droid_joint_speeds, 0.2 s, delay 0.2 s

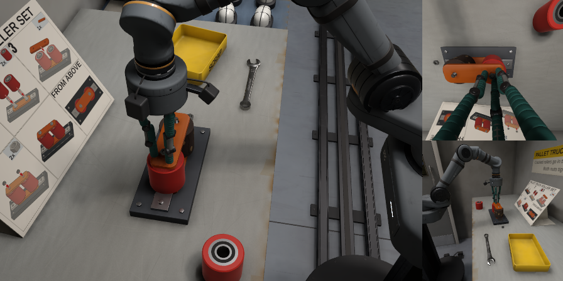R joints 28 -47 32 81 -23 80 -47, 587 57 124, 0 0 -100, -67 74 0, 24. Torso joints 723. Base. Camera 408 599 757, 11 -67 -73, -99 -17 1

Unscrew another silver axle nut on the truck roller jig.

[-0.11, 0.14, -0.06, 0.10, 0.01, -0.06, 2.23, 0.81, 0.000, 0.000, 0.000, 0.00]
